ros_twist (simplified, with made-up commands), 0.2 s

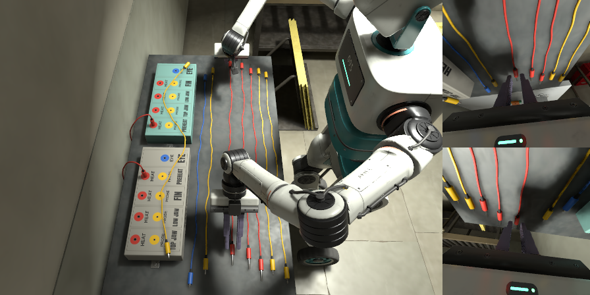R 455 -393 37, 0 -57 -82, 100 1 0, 22. L 441 376 38, -1 57 -82, -100 -2 -1, 22. Base. Camera 474 661 971, 1 -55 -83, -100 -3 1

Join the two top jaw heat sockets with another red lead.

right_twist: {linear: {x: -0.001, y: 0.000, z: -0.054}, angular: {x: 0.02, y: 0.00, z: 0.02}}
right_gripper: {position: 0.022}
left_twist: {linear: {x: 0.000, y: 0.001, z: -0.056}, angular: {x: 0.00, y: 0.00, z: 0.00}}
left_gripper: {position: 0.022}
cmd_vel: {linear: {x: 0.000, y: 0.000}, angular: {z: 0.00}}
